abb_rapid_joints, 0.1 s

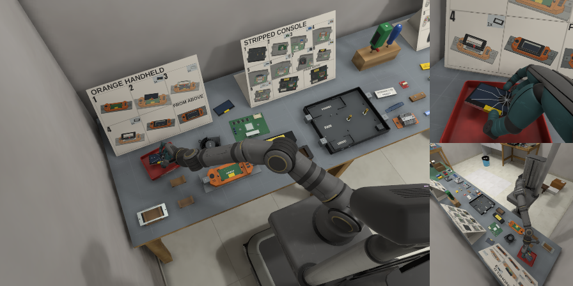R joints -29 66 27 65 82 -23 -39, 544 470 38, 8 63 -77, 98 -19 -6, 26, tips 14 14 91, 13 67 92, 5 38 53. Torso joints 535. Base. Camera -50 472 1244, 42 -17 -89, -38 -92 -1
MoveAbsJ [-29.1,66.1,27.5,65.4,82.3,-23.5,-38.8], vmax, fine, tool0;
g_MoveTo 25.6;
Set_thumb [13.5,14.0,91.0];
Set_index [13.0,66.5,91.7];
Set_middle [5.0,37.9,52.6];
Set_torso [534.7];
Set_base [0.0,0.0,0.0];

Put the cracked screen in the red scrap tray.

MoveAbsJ [-30.2,69.1,26.0,63.2,78.8,-22.8,-34.6], vmax, fine, tool0;
g_MoveTo 10.2;
Set_thumb [13.3,26.9,87.0];
Set_index [15.2,52.3,86.7];
Set_middle [5.0,37.4,53.3];
Set_base [0.0,-0.2,0.0];
